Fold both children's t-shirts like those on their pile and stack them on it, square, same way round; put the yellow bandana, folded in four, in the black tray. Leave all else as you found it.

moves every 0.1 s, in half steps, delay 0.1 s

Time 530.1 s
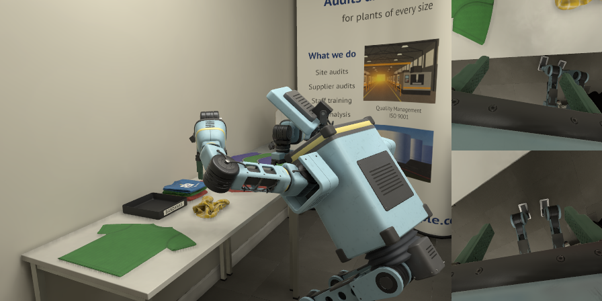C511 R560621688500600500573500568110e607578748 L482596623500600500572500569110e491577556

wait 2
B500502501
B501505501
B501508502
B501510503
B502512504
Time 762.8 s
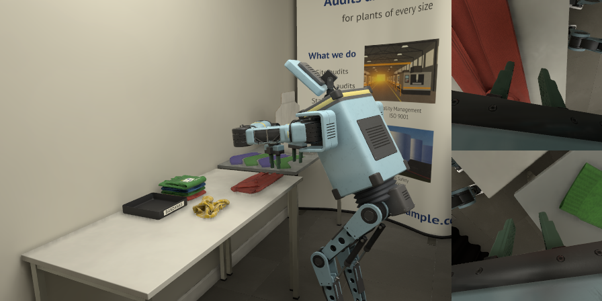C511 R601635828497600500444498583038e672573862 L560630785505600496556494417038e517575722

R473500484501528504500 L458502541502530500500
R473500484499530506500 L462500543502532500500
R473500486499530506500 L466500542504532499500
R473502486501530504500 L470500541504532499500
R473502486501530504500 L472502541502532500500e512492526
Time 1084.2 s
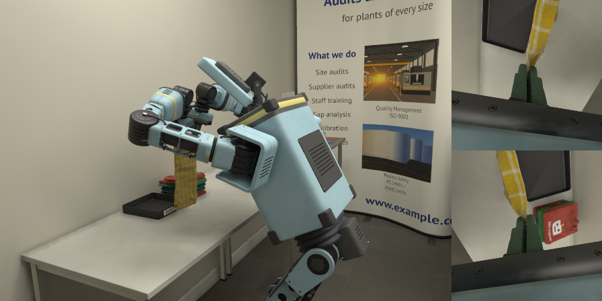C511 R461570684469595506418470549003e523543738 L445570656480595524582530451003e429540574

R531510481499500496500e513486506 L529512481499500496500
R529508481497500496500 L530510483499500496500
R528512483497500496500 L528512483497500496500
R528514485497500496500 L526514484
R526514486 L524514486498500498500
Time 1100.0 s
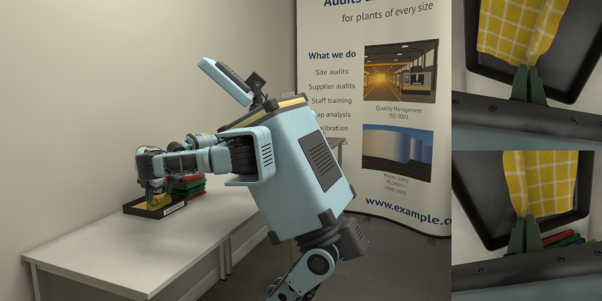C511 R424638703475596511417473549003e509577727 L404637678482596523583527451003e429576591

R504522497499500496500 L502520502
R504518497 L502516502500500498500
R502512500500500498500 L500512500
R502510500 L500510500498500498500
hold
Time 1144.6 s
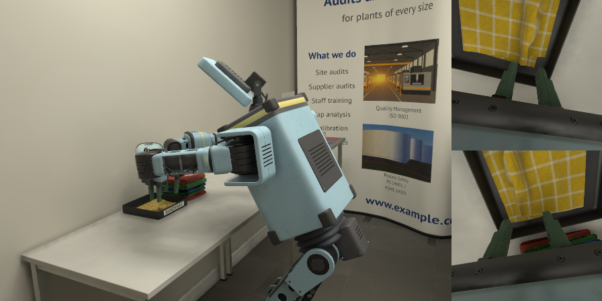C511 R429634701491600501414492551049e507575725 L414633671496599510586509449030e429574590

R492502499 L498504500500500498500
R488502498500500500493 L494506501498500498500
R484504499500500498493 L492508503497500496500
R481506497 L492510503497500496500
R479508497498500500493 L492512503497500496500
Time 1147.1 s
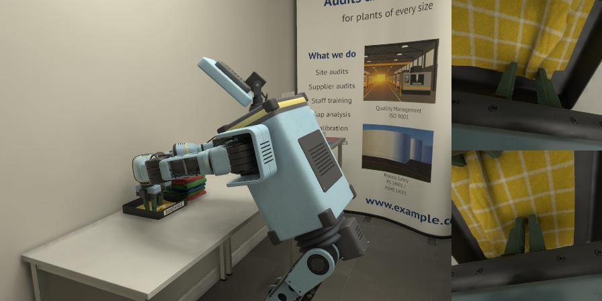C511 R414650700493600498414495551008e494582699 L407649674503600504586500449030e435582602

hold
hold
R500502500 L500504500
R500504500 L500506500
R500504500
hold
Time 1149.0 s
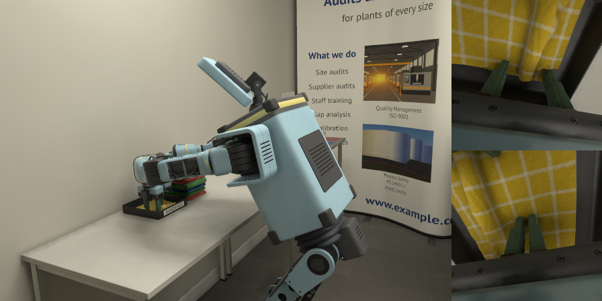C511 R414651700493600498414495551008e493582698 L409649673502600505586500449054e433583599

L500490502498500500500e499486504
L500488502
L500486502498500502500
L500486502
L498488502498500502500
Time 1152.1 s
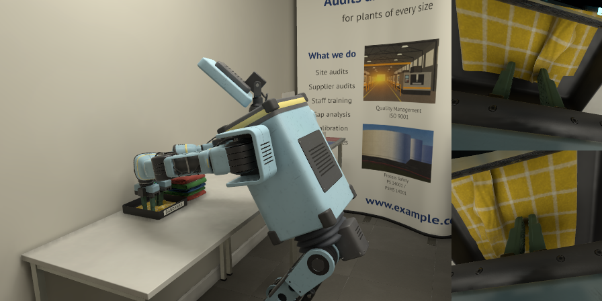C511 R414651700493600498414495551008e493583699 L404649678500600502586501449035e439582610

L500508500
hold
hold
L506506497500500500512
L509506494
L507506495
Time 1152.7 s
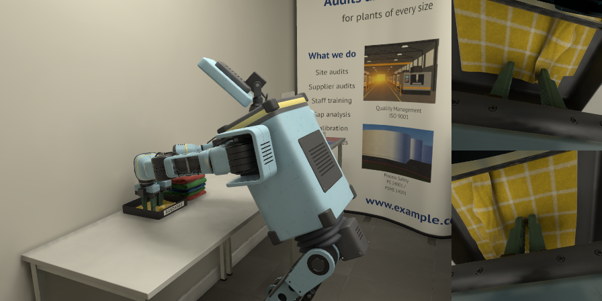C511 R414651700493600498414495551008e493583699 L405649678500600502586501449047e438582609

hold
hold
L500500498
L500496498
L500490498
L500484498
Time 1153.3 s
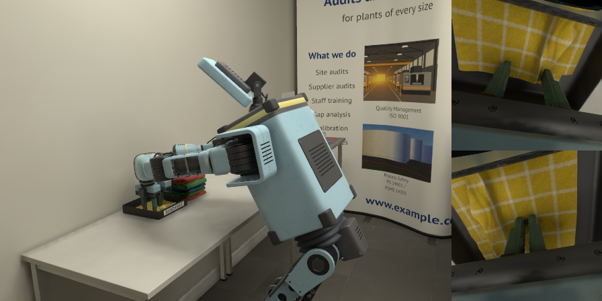C511 R414651700493600498414495551008e494583699 L405648677500600502586501449047e438581608

L502480498
L501480496
L501482494
L501484494
L501486494
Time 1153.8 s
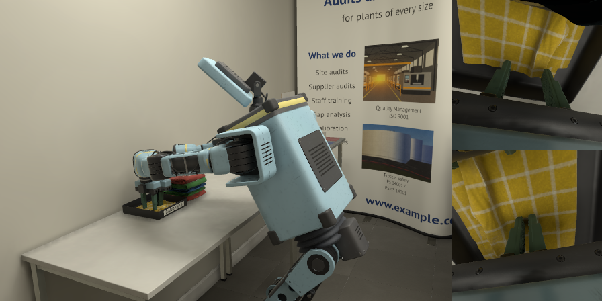C511 R414651700493600498414495551008e494583699 L405643676500600502586501449047e436579605

L501490496
L500496498
hold
L500500500
hold
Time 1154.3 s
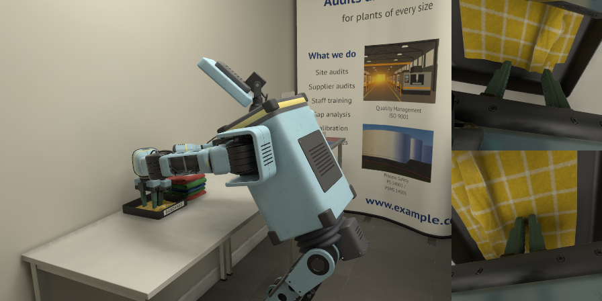C511 R414651700493600498414495551008e494583699 L406642675500600502586501449047e435579604

hold
L498502498500500502493
L495504497
L493508493500500500495
L490510491498500500500
L491512493498500502500
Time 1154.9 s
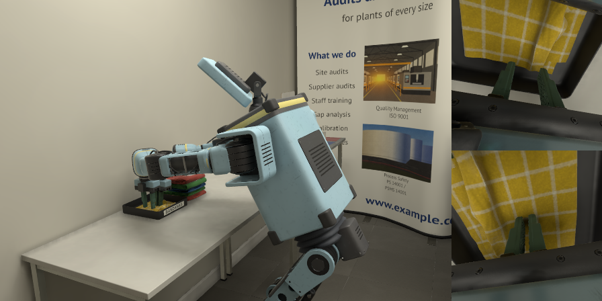C511 R414651700493600498414495551008e494583699 L404643674500600502586501449036e435579603

L493512495
L495514495500500502500e498498498
L495514497
L498512498
L500516500
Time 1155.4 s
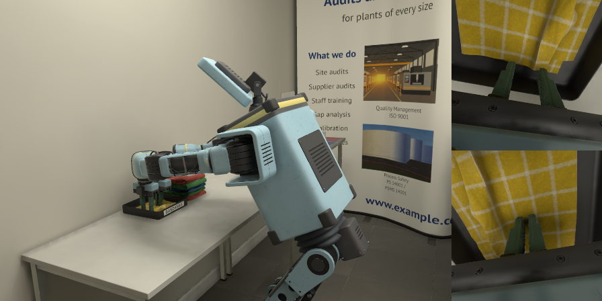C511 R414651700493600498414495551008e493582698 L403646673498600502586502449036e435580603

L500516500
L500514500
L500512500
L500510500
hold
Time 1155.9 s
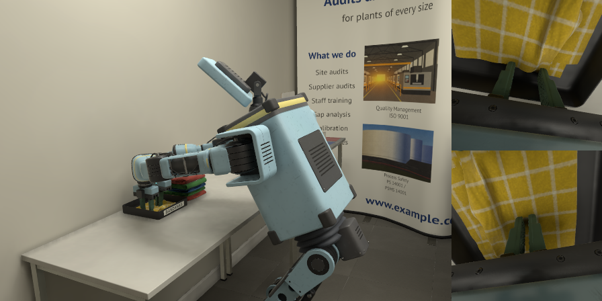C511 R414651700493600498414495551008e493582698 L403649673498600502586502449036e435581603

hold
hold
L506508497498500500512
L509508494
L507508495
hold
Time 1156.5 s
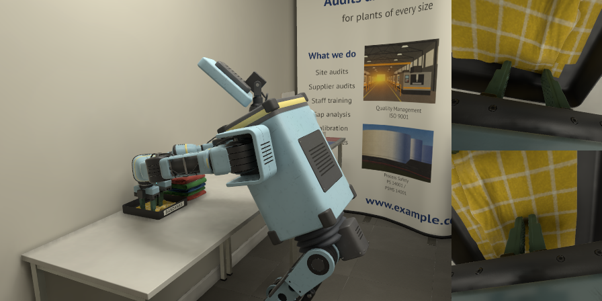C511 R414651700493600498414495551008e493582698 L404649672498600501586502449047e435581602

hold
R500498500 L500504500
R500492500 L500498500
R500486502 L502492500
R502480500 L502484500
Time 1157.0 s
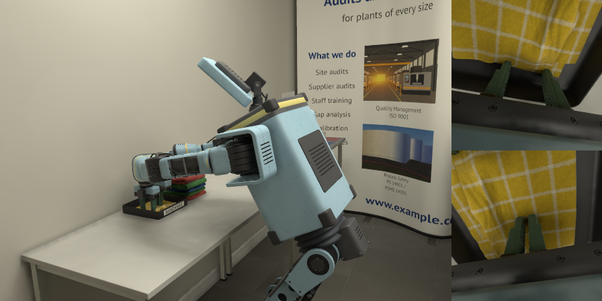C511 R414650700493600498414495551008e494582700 L404649672498600501586502449048e435581602

R502474500 L500478502
R504470499 L500474502
R506470501 L502472500502500502500
R508472501503500504500e512482537 L502472498505500503500
R510470498503500506500 L502472498507500503500
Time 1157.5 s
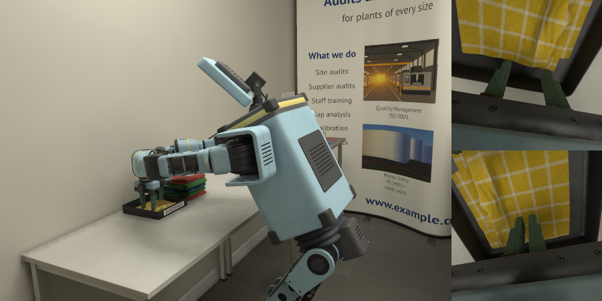C511 R415642700491600499414493551008e496578707 L405642672497600502586504449048e433578600

R514470500503500506500 L504472497507500503500
R516472499503500504500 L506474497507500503500
R516472499503500504500 L506472497507500503500
R516474499503500504500 L508472497504500501500
R518474499503500504500 L509474494505500503500
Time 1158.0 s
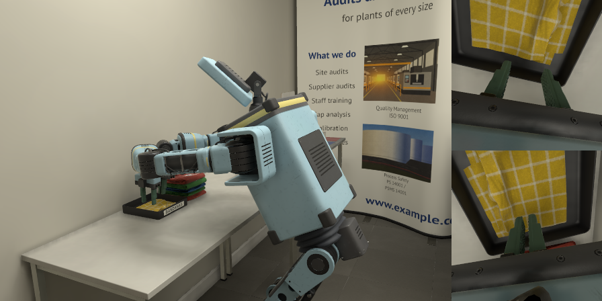C511 R419634700487599502415488551008e501575717 L406634671494600508586509449048e430575593

R518474497501500506500 L509474494507500503500
R518474497 L507474493507500505500
R518476497501498504500 L507474493505500505500e491482479
R519476495503498504500 L509476492505500505500e492482475
R521478494503500504500 L511478490505500503500e492486477
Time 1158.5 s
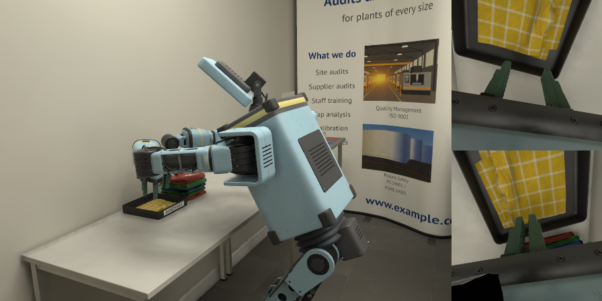C511 R424627699482598503415483550008e506572725 L409628670490599513585516450048e427571587

R521478494501500504500 L512478488507502503500
R519484495501500504500 L510482488505502503500
R515484495e512486514 L507482493505500503500
R512490496500500502500 L507488495
R510494496 L505492495502500502500
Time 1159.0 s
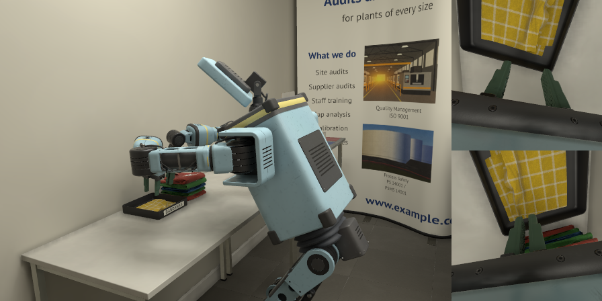C511 R428622698479598504416480550008e509569729 L411623667487598518585520450048e426568581

hold
hold
R500498500
hold
hold
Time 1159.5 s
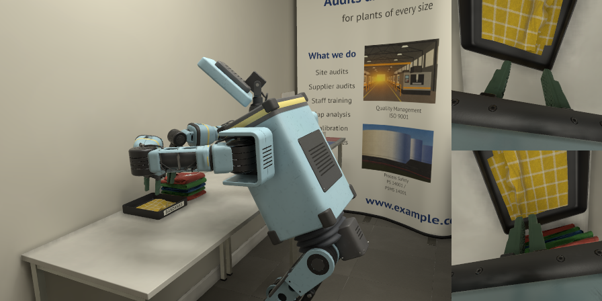C511 R429622698479598504416480550008e510569730 L412622667487597518584521450048e426568581

hold
R504496497500500500540 L504496497500500500540
R512492496500500500540 L509492492500500500540
R517484493500500502540 L514486488500500502540
R523480490500500502540 L518484485500500502540
R530474487502500502540 L523478480500500502531
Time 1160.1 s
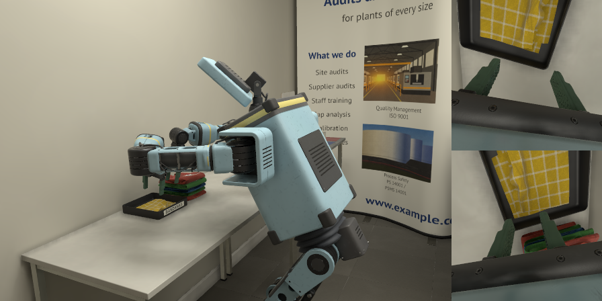C511 R432619696478597504416478550055e512568732 L415620665486597519584522450093e425567578

R537472488502500502540 L526476473
R540470487500500502540 L528472471500500502500
R544470487 L529472469500500502500
R544472487500500500500 L531474467502500502500
R545476489502500500500e519482515 L531476465
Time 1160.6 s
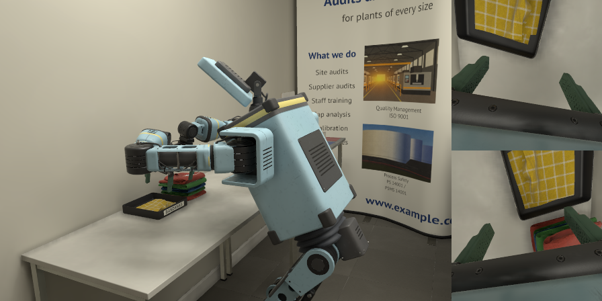C511 R443611693476597505416476550109e517565737 L422613657484597520584524451110e424564570

R547478490e523482518 L529478465
R549478490e523486518 L529478467
R549480492498500498500e525490518 L531480465e499484472
R550480494 L530480463498500498500
R550480498 L528480461
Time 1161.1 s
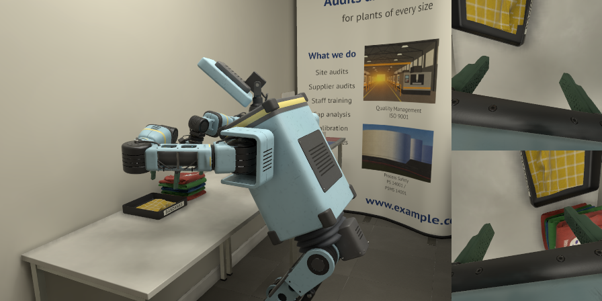C511 R456605691476597505416477550109e524561742 L431607647484597520584524451110e424560562

R550484498 L528482461
R553484500498500498500 L526480459
R553484502 L526482459
R555484503 L525484457498500498500
R555486503500498498500 L525484457
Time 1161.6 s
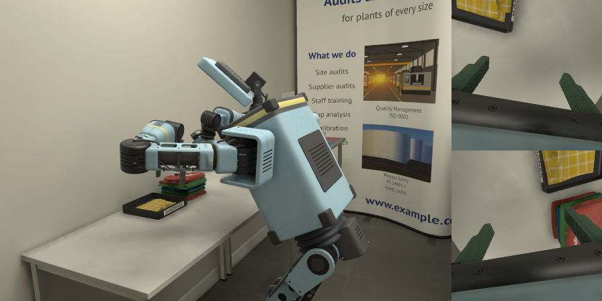C511 R470600691476597504416477550109e532559747 L438602636485597519584523451110e425558553

R556488505 L525484455
R556490507498500498500 L525486455500500498500e510486462
R556490509 L523488458
R552492510 L522488460
R546498509 L518494463498500498500
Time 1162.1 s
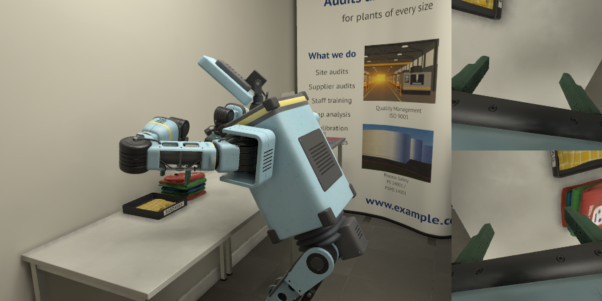C511 R485598693477597503416478550109e543558752 L445599625486597519584522451110e428556543

R535496506500500498500 L513492469
R527498506 L511496478
R519500503 L508498485
R511500502 L503498491
hold
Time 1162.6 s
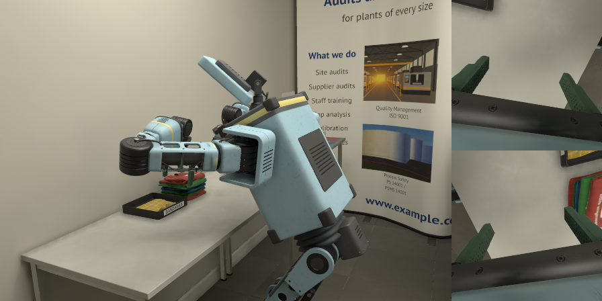C511 R492597694477597503416479550109e549558754 L447597619486597518584521450110e429556538

L500500500
hold
hold
hold
hold
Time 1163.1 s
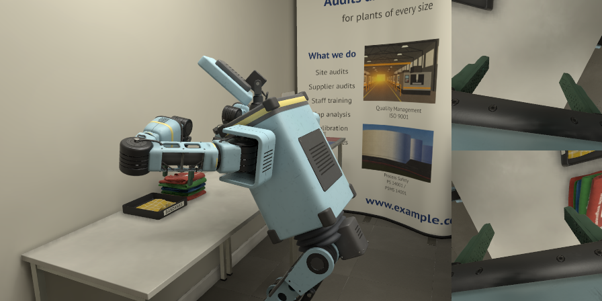C511 R492597694478597503416479550109e549558754 L447597619486597518584521450110e429556538

hold
hold
hold
hold
hold
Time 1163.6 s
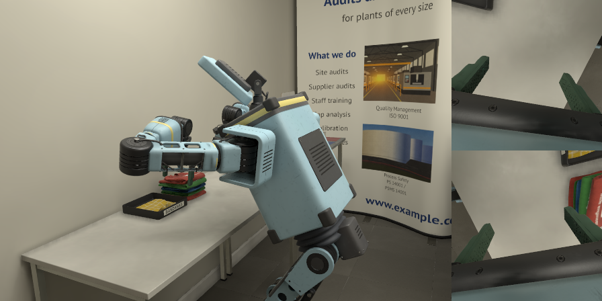C511 R492597694478597503416479550109e549558754 L447597619486597518584521450110e429556538

done
